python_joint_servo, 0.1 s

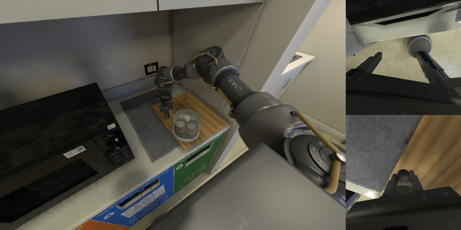R joints 94 26 -124 70 -61 14 -88, 618 -308 996, 0 0 -100, 70 -71 0, 33. L joints 155 49 -123 135 -77 42 149, 351 330 1320, 0 0 -100, -34 -94 0, 110. Torso joints 887. Base. Head -32 46. Camera 119 -43 1584, 59 -37 -72, -53 -85 0
right.servo_j([1.645, 0.446, -2.162, 1.213, -1.067, 0.248, -1.535])
right.gripper.move(0.033)
left.servo_j([2.701, 0.862, -2.141, 2.358, -1.336, 0.725, 2.596])
left.gripper.move(0.110)
torso.move(0.887)
base.move(0.000, 0.000, 0.000)
head.move(-0.557, 0.803)

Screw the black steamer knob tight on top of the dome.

right.servo_j([1.757, 0.453, -2.209, 1.287, -1.080, 0.308, -1.638])
right.gripper.move(0.001)
